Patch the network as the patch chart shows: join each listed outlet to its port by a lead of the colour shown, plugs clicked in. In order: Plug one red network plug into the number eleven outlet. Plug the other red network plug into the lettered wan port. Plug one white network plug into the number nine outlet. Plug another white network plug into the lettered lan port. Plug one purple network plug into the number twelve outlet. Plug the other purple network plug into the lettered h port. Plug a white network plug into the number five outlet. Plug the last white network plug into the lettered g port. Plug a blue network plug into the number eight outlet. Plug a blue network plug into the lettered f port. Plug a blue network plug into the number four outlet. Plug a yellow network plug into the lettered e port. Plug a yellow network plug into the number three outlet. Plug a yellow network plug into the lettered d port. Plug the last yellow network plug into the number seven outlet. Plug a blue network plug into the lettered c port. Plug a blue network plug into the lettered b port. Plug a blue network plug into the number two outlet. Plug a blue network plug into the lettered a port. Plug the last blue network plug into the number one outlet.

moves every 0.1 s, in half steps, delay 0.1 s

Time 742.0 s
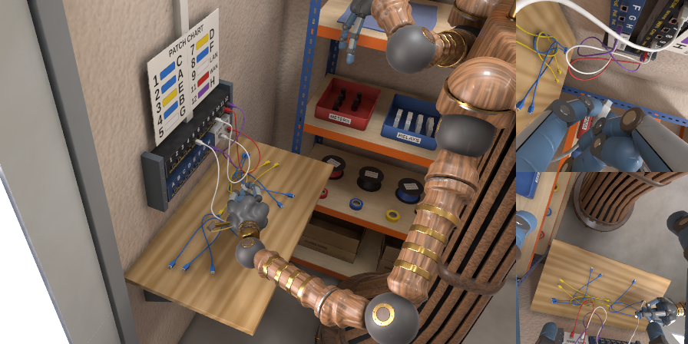C541 R595664586513597480429495430195t500390679i609500679m500609679r391500679e594621501 L502756519492513599413450499000t500479646i512499681m500524604r486499682e581714384

L476506520514474477500
L476506522516476476500
L476506522516476478500
L476506522516474478500
L476506524516476478500
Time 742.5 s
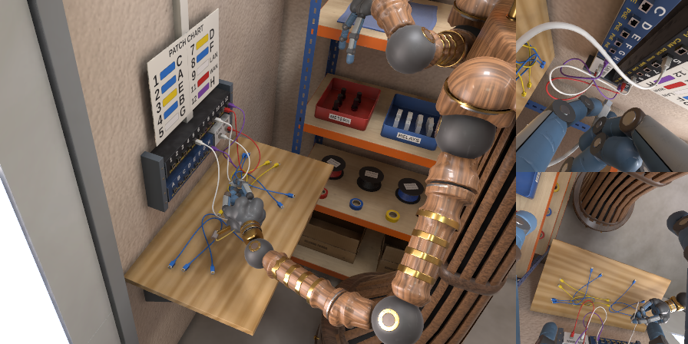C541 R595664586513597480429495430195t500390679i609500679m500609679r391500679e594621501 L493758525471502596408472472000t500479646i512499681m500524605r486499682e589727391

L475506532514480481500
L472504543511482483500
L469502557509486487500
L468500569505490492500
L471500577502494496500
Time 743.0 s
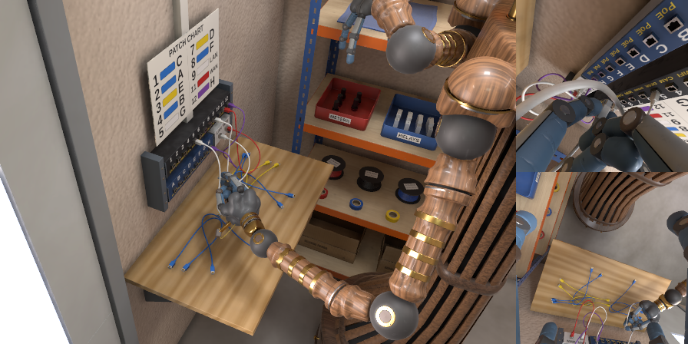C541 R595664586513597480429495430195t500390679i609500679m500609679r391500679e594621500 L484759535454497589411493454000t500479646i512499681m500524604r486499682e591739403

L473498579
L480496572
L490496563
L494496549
L499496538
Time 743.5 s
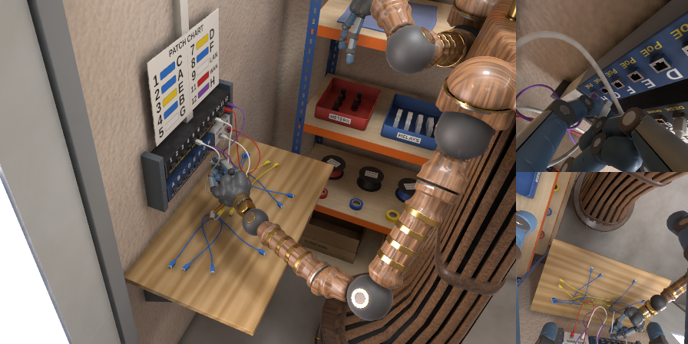C541 R594665586513597480429495430195t500390679i609500679m500609679r391500679e594621500 L477760553452497588412496452000t500479646i512499681m500524605r486499682e581743417

L502496526
L502498518
hold
hold
hold
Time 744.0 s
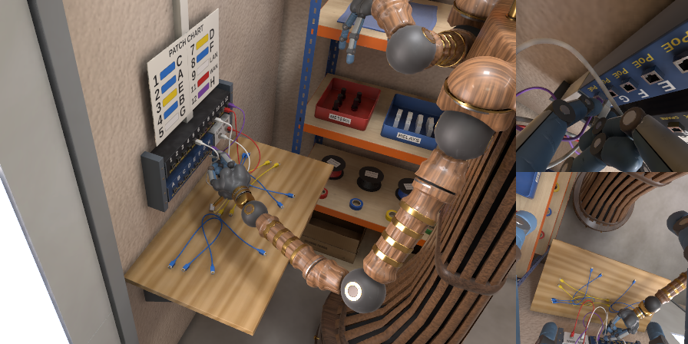C541 R595664586513597480429495430195t500390679i609500679m500609679r391500679e594621500 L476760561452497588413495452000t500479646i512499681m500524604r486499682e578745422

hold
hold
L498496504502502500500
L495496507
L493498507502502500500
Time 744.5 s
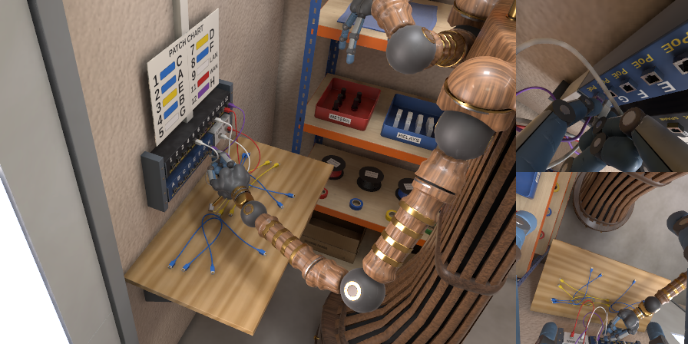C541 R595664586513597480429495430195t500390679i609500679m500609679r391500679e594621500 L476760561452497588412496452000t500479646i512499681m500524605r486499682e578745423

L495496507
L498496504500502500500
hold
hold
hold
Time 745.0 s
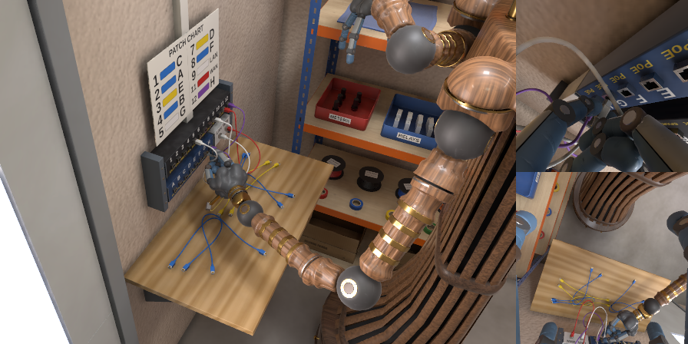C541 R595664586513597480429495430195t500390679i609500679m500609679r391500679e594621500 L474759562454496589412497454000t500479646i512499681m500525604r486499682e576744424

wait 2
L502498502497500490500
L502498502496498480500
L500496502496498482500
L500494502497500486500
L500496502
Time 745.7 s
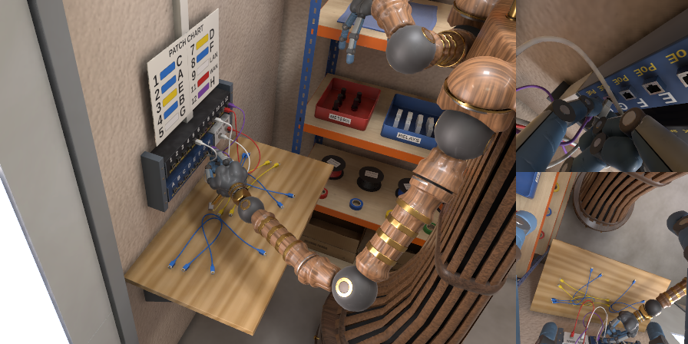C541 R595664586513597479429495430195t500390679i609500679m500609679r391500679e594621500 L474759562453502588412505453000t500479646i512499681m500524605r486499682e571739420

L500496502
hold
L502494502
hold
L502496504500500504500
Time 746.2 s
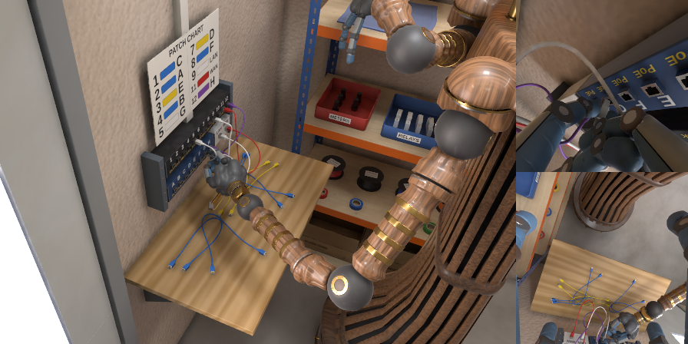C541 R595664586513597479429495430195t500390679i609500679m500609679r391500679e594621500 L473759562453505588412507453000t500479646i512496680m500525604r487502681e568737418

L505500506501500508500
L505502506503502508500
L500502502503510510500
L498502498503518512500
L496502498503520510500
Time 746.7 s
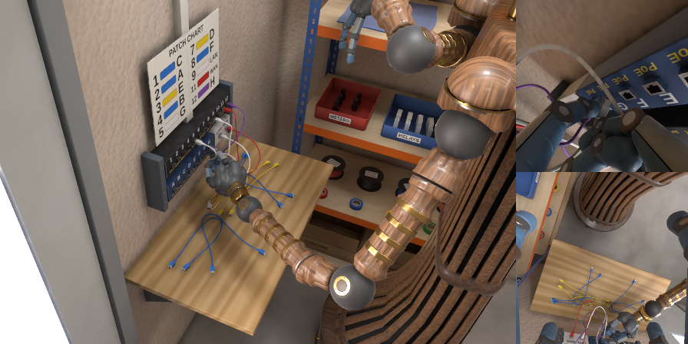C541 R595664586513597480429495430195t500390679i609500679m500609679r391500679e594621500 L473759563456501590410502456000t500479646i512496680m500524605r487502681e570739421

L496502500501520508500
L496500498501516506500
L496500500500510504500
L496498502500508502500
L496498502500506500500
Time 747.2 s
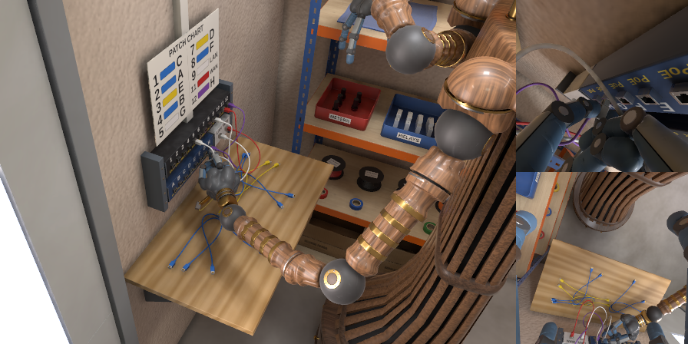C541 R594664586513597480429495430195t500390679i609500679m500609679r391500679e594621500 L472760562470496595405497470000t500479646i512495680m500525604r487501681e564736422

L494498503500504500500
L492498505
L494500505500502500500
hold
hold
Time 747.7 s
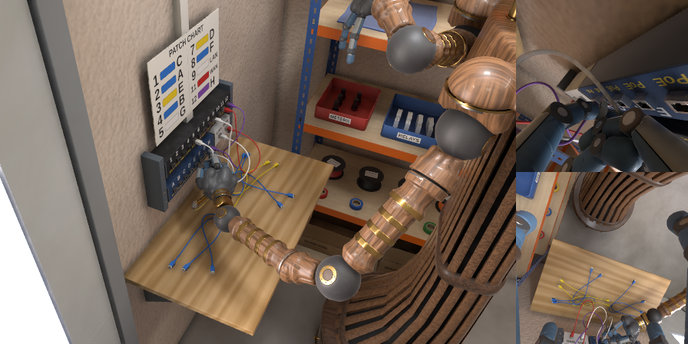C541 R595664586513597480429495430195t500390679i609500679m500609679r391500679e594621500 L471759562474496596404496474000t500479646i511493680m500524605r487500681e561734423

hold
hold
L500500504
L502500502
L504500502
L506498501
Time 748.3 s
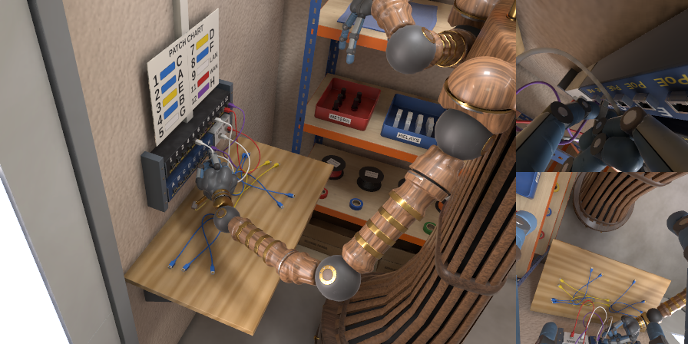C541 R595664586513597480429495430195t500390679i609500679m500609679r391500679e594621500 L472760562475496597403496475000t500479646i511494680m500524604r487500681e561734423

L508498499
L508498499
hold
hold
hold
hold
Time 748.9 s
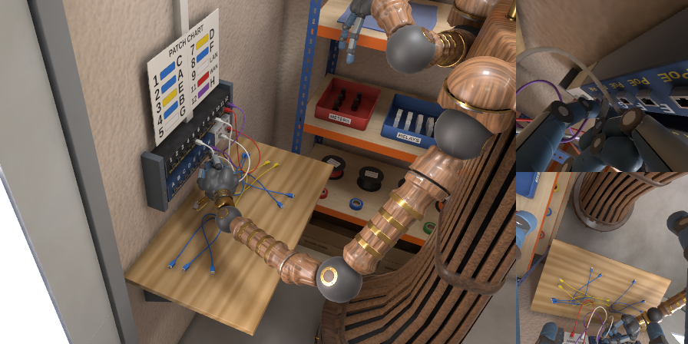C541 R595664586513597480429495430195t500390679i609500679m500609679r391500679e594621500 L473760561474496597403497474000t500479646i512495680m500524604r487502681e562734422

hold
L504498502498496504500
L506498501497492508500
L506498501495488512500
L506498503493484515500
L508498505493482515500
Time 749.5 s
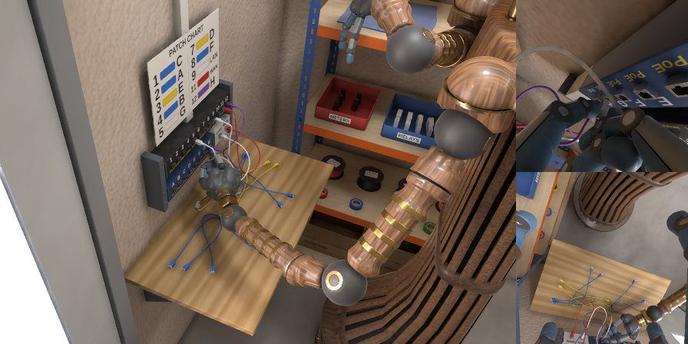C541 R595664586513597480429495430195t500390679i609500679m500609679r391500679e594621500 L473760561468497595406489468000t500479646i512495680m500524605r487502681e565737422

L508496503493482517500
L508498503491482517500
L508498503493484517500
L506498503495486514500
L504498504497490510500
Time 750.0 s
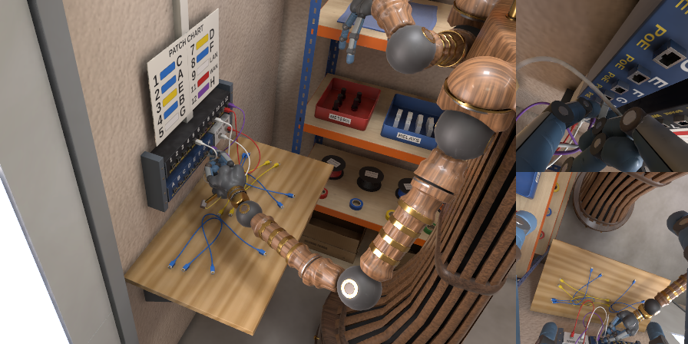C541 R595664586513597479429495430195t500390679i609500679m500609679r391500679e594621500 L474760562453496588415472454000t500479646i512495680m500524604r487502681e576745424

hold
hold
hold
hold
L502494502497502490500
L502492502496504482500
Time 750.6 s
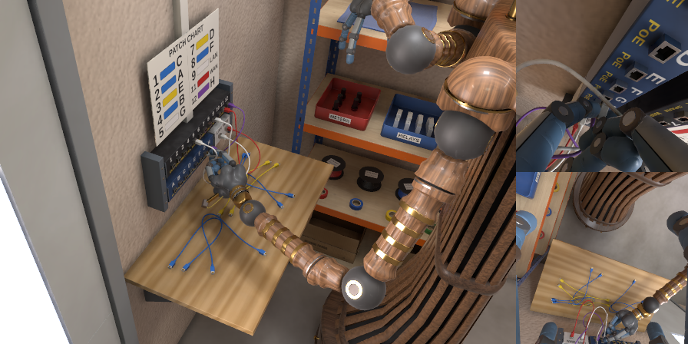C541 R594664586513597480429495430195t500390679i609500679m500609679r391500679e594621500 L474760562451496587418470452000t500479646i512495680m500524605r487502681e580747426

L500492502496504482500
L500496502497502486500
L500496502497500492500
L500496502
hold
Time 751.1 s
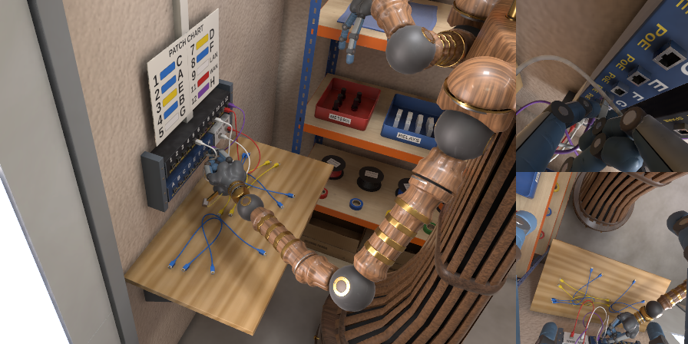C541 R594664586513597480429495430195t500390679i609500679m500609679r391500679e594621500 L473759562452505588413480454000t500479646i512495680m500525604r487502681e570738419

L502496502
L502496504500500502500
L502496504500500504500
L502498504501500506500
L504500504501500508500
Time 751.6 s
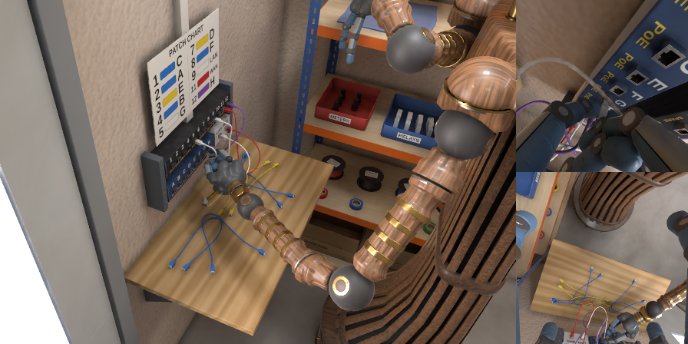C541 R595664586513597480429495430195t500390679i609500679m500609679r391500679e594621500 L473759563452504588414479454000t500479646i512495680m500524605r487502681e570738419

L504500504501500506500
hold
hold
L502498502498502502500
L502498502494504505500
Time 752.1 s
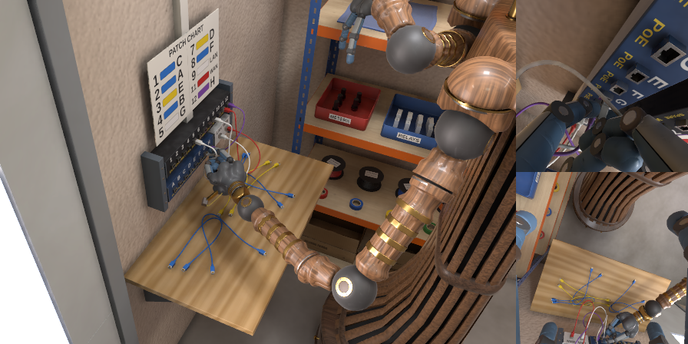C541 R595664586513597480429495430195t500390679i609500679m500609679r391500679e594621500 L473759563452502588414476454000t500479646i512495680m500525604r487503681e572741421

L502498500492506505500
L502498500492510505500
L502498502495510507500
L502498504495510507500
hold
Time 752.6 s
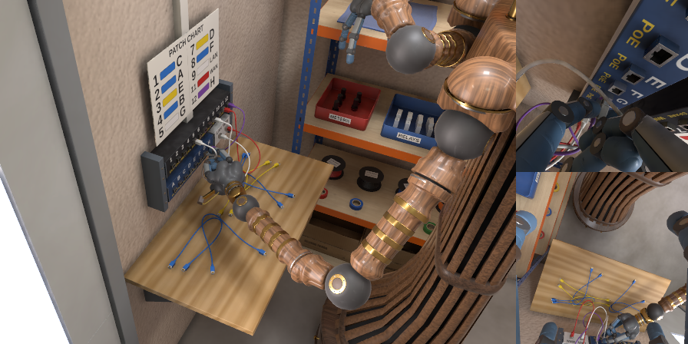C541 R594664586513597480429495430195t500390679i609500679m500609679r391500679e594621500 L473759563458505591413470461000t500479646i512496680m500524605r487503681e567736419

hold
hold
hold
L502498502500502500500
L502498504
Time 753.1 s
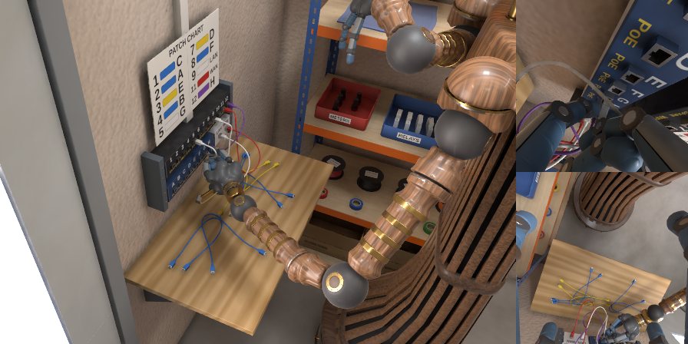C541 R595664586513597480429495430195t500390679i609500679m500609679r391500679e594621500 L473759563460506592412468464000t500479646i512496680m500525604r487503681e565734418

L502498504500506500500
L500498502500510502500
L500498500500512502500
L500498500500514502500
hold
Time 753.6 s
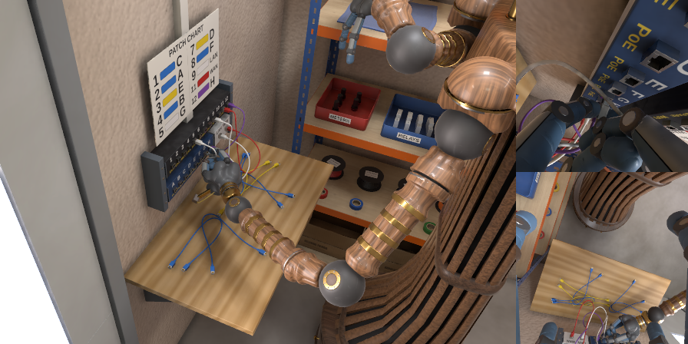C541 R595664586513597480429495430195t500390679i609500679m500609679r391500679e594621500 L473759563466505594410467470000t500479646i512496680m500524605r487503681e562732419

hold
hold
hold
L500498502500504502500
L500498502500508504500
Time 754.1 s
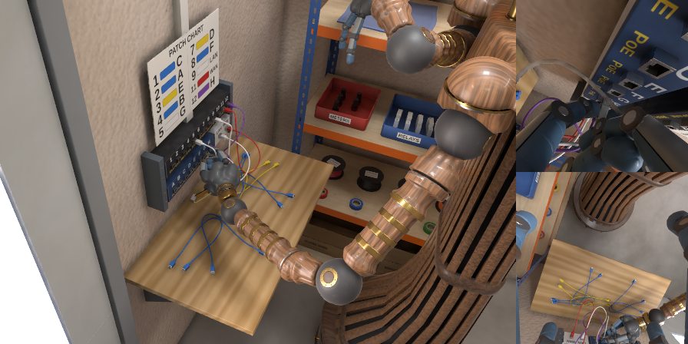C541 R595664586513597480429495430195t500390679i609500679m500609679r391500679e594621500 L473759563470505595410467473000t500479646i512496680m500525604r487503681e561731419

L498498502501510506500e485494511
L498500502501508506500
L498500502500506504500
L498498502500504502500
L496498502500504502500
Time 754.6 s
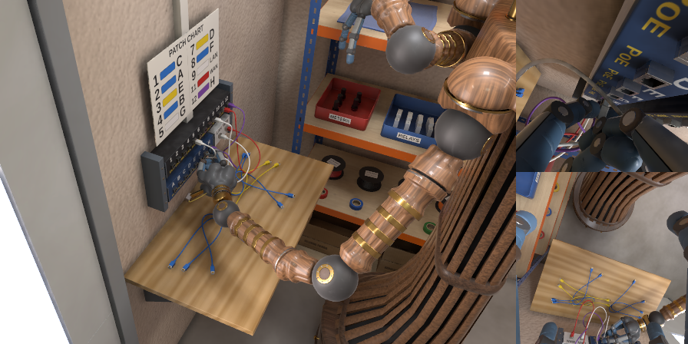C541 R595664586513597480429495430195t500390679i609500679m500609679r391500679e594621500 L472759562477503597409463480000t500479646i512495680m500524605r487503681e558730421

L496500502
L496500502500500502500
hold
L498498504
L498498504500500500500
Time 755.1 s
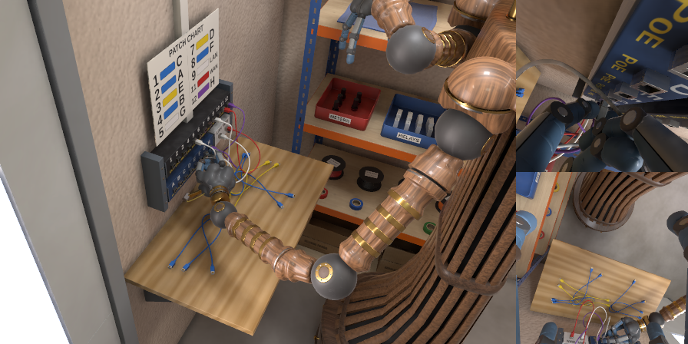C541 R595664586513597480429495430195t500390679i609500679m500609679r391500679e594621500 L472759562478502598409462481000t500479646i512494680m500525604r487501681e558731422

hold
hold
L498500504
L496498504
L494498505
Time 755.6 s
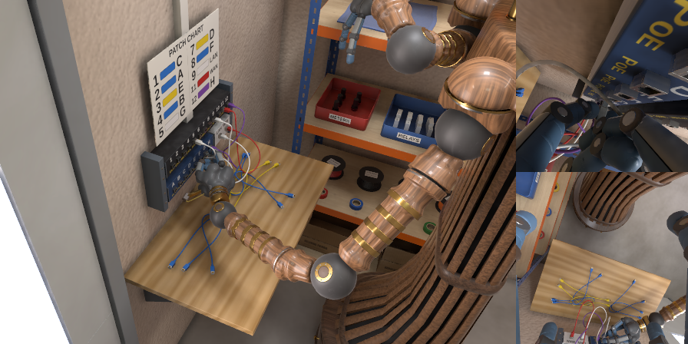C541 R595664586513597480429495430195t500390679i609500679m500609679r391500679e594621500 L472759562479502598409462481000t500479646i512493680m500524605r487501681e558731422

L491498507
L491498507
L491498507
L492498503
L494498501
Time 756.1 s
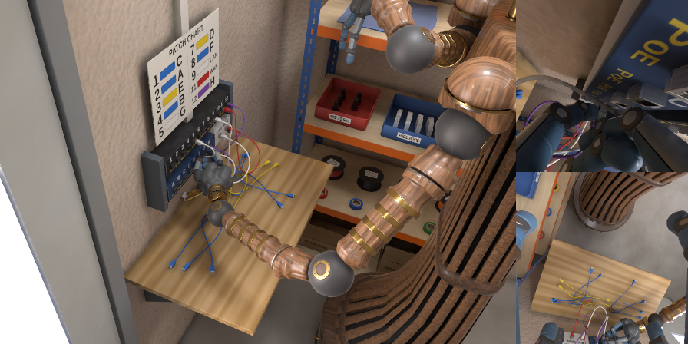C541 R595664586513597479429495430195t500390679i609500679m500609679r391500679e594621500 L470759563479502598409463481000t500479646i510491679m500525604r487503681e556730423

hold
hold
L496500502
hold
hold
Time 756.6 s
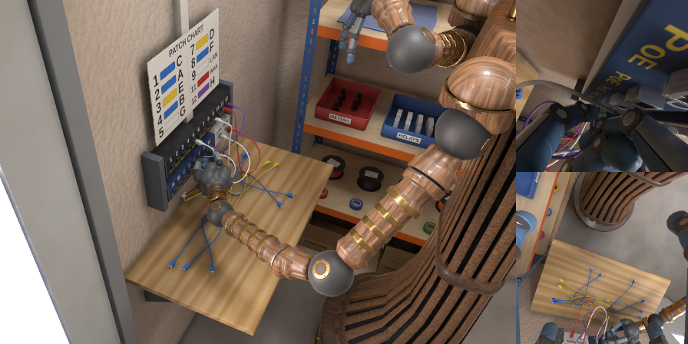C541 R595664586513597480429495430195t500390679i609500679m500609679r391500679e594621500 L470759563479502598409462481000t500479646i510490679m500524605r487502681e556730424

L496500500
L498500498
hold
L500500498
hold
L500500496
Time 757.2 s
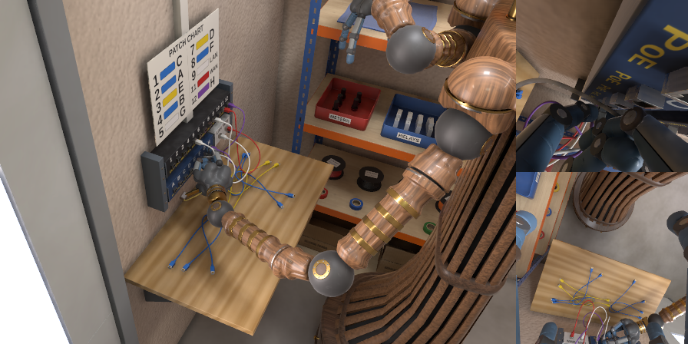C541 R595664586513597479429495430195t500390679i609500679m500609679r391500679e594621500 L470759563479502598409462481000t500479646i510490679m500525604r487502681e556730423

hold
L500500498
hold
hold
hold
Li508500501r495500500
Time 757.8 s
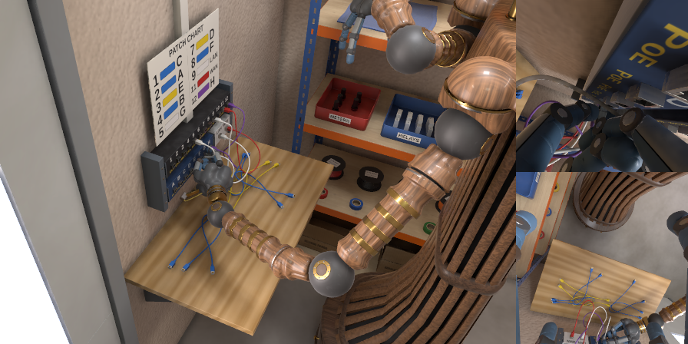C541 R595664586513597480429495430195t500390679i609500679m500609679r391500679e594621500 L470759563479502598409462481000t500479646i510491679m500524605r487503681e557730423

Lt500495494r493500501
Lt500495495r492500501
Lt500495496i507500501
Lt500495496i503504500r499499499
Li502506500r501498498
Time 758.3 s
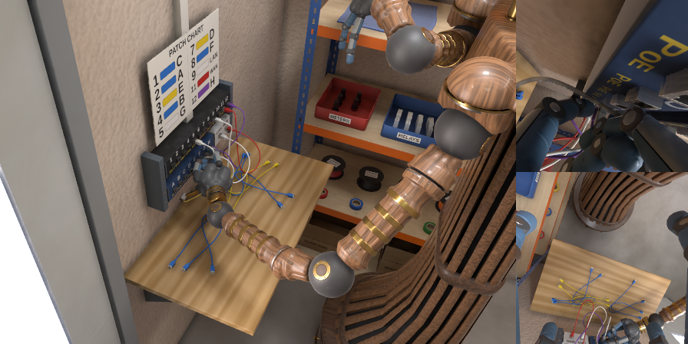C541 R594664586513597480429495430195t500390679i609500679m500609679r391500679e594621500 L469759562478502598409462481000t500479648i519491680m500524605r479503682e557730423

Lt500495492i500506499r501497498
Li500504499r500498498
Lt500495492i500503500
Lt500495493i501502500
hold
Lt500495494
Lt500495495
L504498502502498496500t500495495
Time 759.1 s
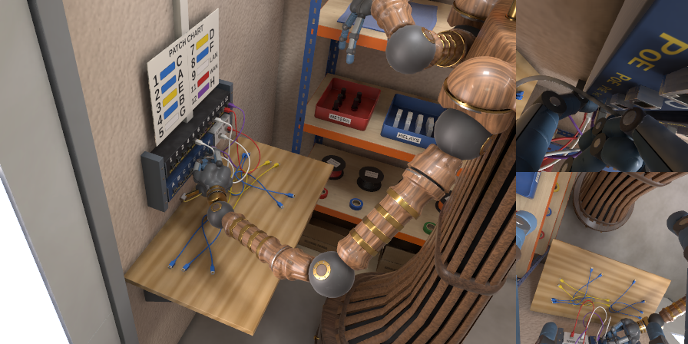C541 R595664586513597480429495430195t500390679i609500679m500609679r391500679e594621500 L469759562478502598409462481000t500479646i520500679m500524604r481500679e557730423

L504498502503498492500t500495496
L506498499503496490500
L508498499505496486500
L508498499507496483500t500495492
L506498499505494484500
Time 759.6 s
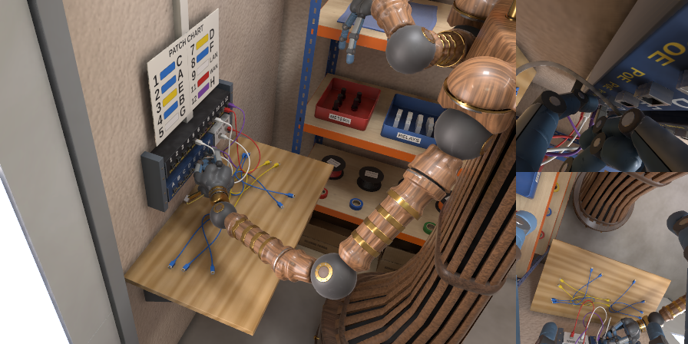C541 R595664586513597479429495430195t500390679i609500679m500609679r391500679e594621500 L470759562476501597407471477000t500479648i520500679m500524605r481500679e558731422

L508498499505494484500t500495492
L508498499505494484500
L508498501505494484500
L506498501507496483500t500495494
L508498499507496485500t500495495
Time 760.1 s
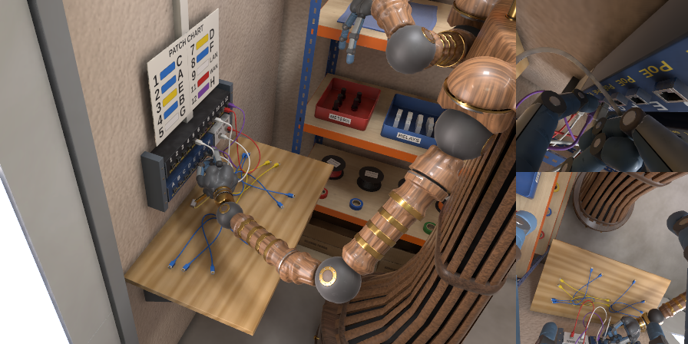C541 R595664586513597479429495430195t500390679i609500679m500609679r391500679e594621500 L471759562471501596405486471000t500479646i520500679m500524604r480500679e561732420

L508498499505498488500
L510498499503504490500t500495496
L512498499501510494500t500495495
L514498501500516498500t500495492
L514498503500516500500t500495492
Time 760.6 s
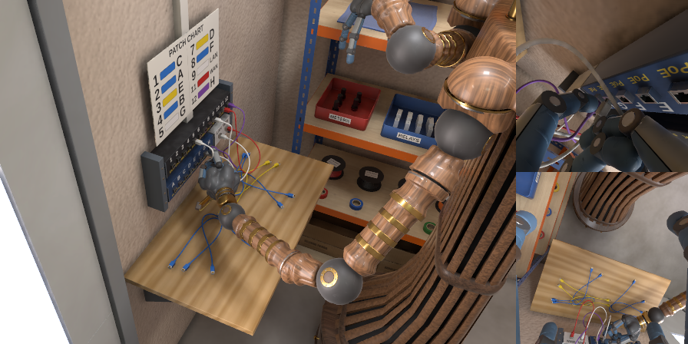C541 R595664586513597479429495430195t500390679i609500679m500609679r391500679e594621500 L473759561471500596404500471000t500479648i520500679m500524605r480500679e561731419

L510498503500512502500t500495492
L508496505500510502500
L506496503
Lt500495494
Lt500495495
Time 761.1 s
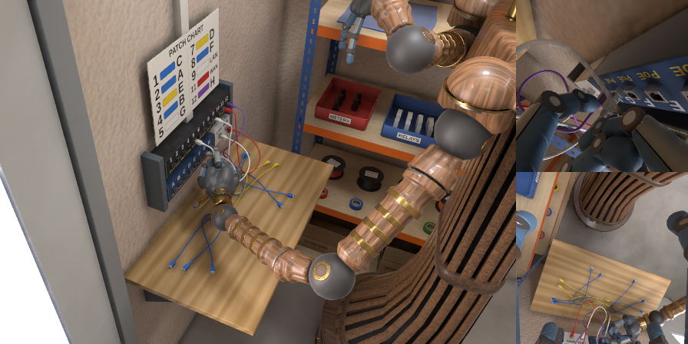C541 R594664586513597480429495430195t500390679i609500679m500609679r391500679e594621500 L475759562482500598402500482000t500479646i520500679m500524604r480500679e556728420

hold
Lt500495496
Lt500495495
Lt500495492
L504496504t500495492
Lt500495492
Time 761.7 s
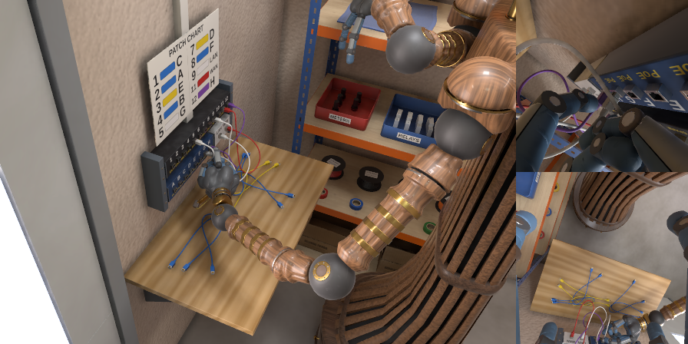C541 R595664586513597480429495430195t500390679i609500679m500609679r391500679e594621500 L475759562482500598402500482000t500479648i520500679m500524605r480500679e556728420

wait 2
Lt500495495i492500499r508500499
hold
Lt500495495i491500498r509500498
Lt500495496i489500496r511500496
Lt500495495i488500495r512499495
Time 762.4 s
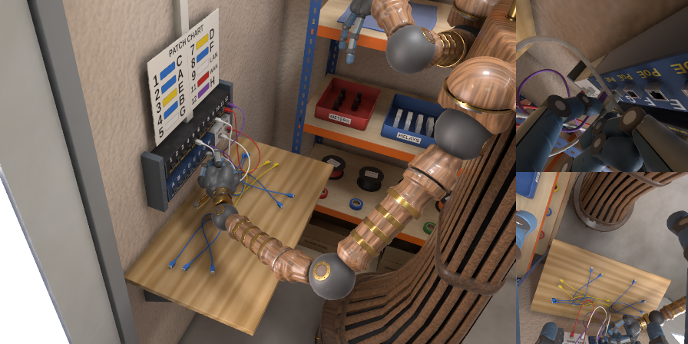C541 R595664586513597480429495430195t500390679i609500679m500609679r391500679e594621500 L476759562482499598402500482000t500479648i514500678m500524604r486500678e556728420

Lt500495492i488500495r513499494
Lt500495492i486501492r515499491
Lt500495492i484501490r516499490
Li484502490
hold
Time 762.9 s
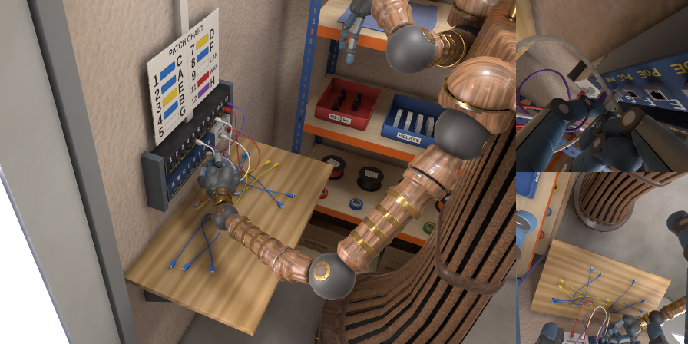C541 R595664586513597480429495430195t500390679i609500679m500609679r391500679e594621500 L476759562482500598402500482000t500479646i511500678m500524604r489500679e556728420

hold
L500498500
L498498498
L496498498
L494498501
L492498501
L490498503
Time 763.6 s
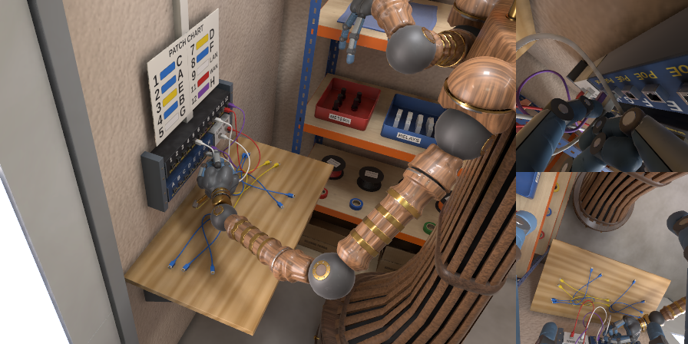C541 R595664586513597480429495430195t500390679i609500679m500609679r391500679e594621500 L475759562483499598402500483000t500479646i511498678m500524605r489498679e556728420

L488498503
L486498503
L484498503
L484500503
L484500503e485490507
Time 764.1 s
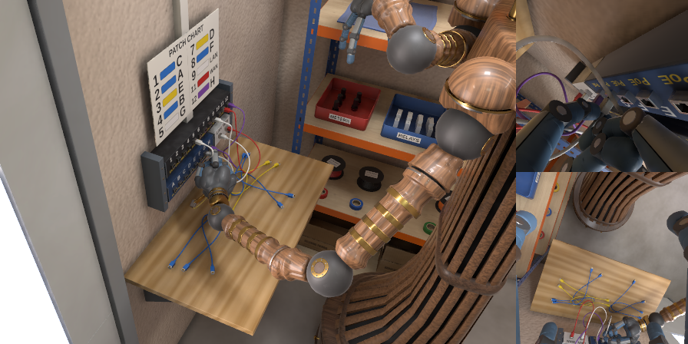C541 R595664586513597480429495430195t500390679i609500679m500609679r391500679e594621500 L473759562483499599401500483000t500479646i510494678m500524604r489494678e554727422

L484498503e485490507
L484498505e489496511
L486498505t500495495i486512492r515512491e493498511
Lt500495493i484512490r516512490e495498508
hold
